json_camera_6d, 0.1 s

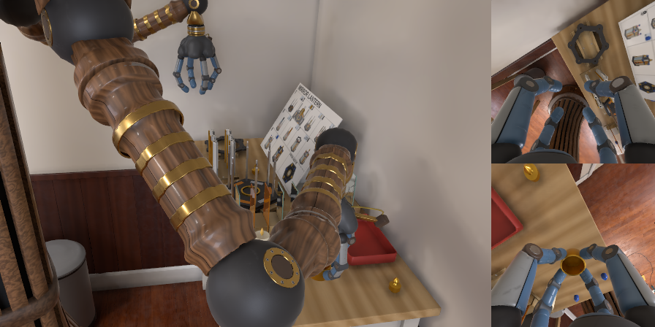R 167 224 928, -3 90 44, -91 16 -38, 43, tips 0 -31 178, 31 0 179, 0 32 178, -32 0 179. L -172 -277 1489, -2 90 44, 89 -18 41, 66, tips 0 43 179, 42 0 179, 0 -42 179, -42 0 179. Camera 694, 3 -90 -44
{"right": {"position": [0.167, 0.224, 0.928], "rotation": [0.406, 0.415, -0.814, -0.913, 0.157, -0.376], "gripper": 0.043, "thumb": [0.000, -0.031, 0.178], "index": [0.031, 0.000, 0.179], "middle": [0.000, 0.032, 0.178], "ring": [-0.032, 0.000, 0.179]}, "left": {"position": [-0.172, -0.277, 1.489], "rotation": [-0.451, -0.403, 0.796, 0.892, -0.180, 0.414], "gripper": 0.066, "thumb": [0.000, 0.043, 0.179], "index": [0.042, 0.000, 0.179], "middle": [0.000, -0.042, 0.179], "ring": [-0.042, 0.000, 0.179]}}

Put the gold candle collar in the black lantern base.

{"right": {"position": [0.156, 0.174, 0.942], "rotation": [0.366, 0.416, -0.833, -0.930, 0.133, -0.343], "gripper": 0.028, "thumb": [0.000, -0.016, 0.171], "index": [0.008, 0.000, 0.168], "middle": [0.000, 0.010, 0.168], "ring": [-0.010, 0.000, 0.168]}, "left": {"position": [-0.171, -0.277, 1.490], "rotation": [-0.451, -0.403, 0.796, 0.892, -0.180, 0.414], "gripper": 0.066, "thumb": [0.000, 0.043, 0.179], "index": [0.043, 0.000, 0.179], "middle": [0.000, -0.043, 0.179], "ring": [-0.043, 0.000, 0.179]}}
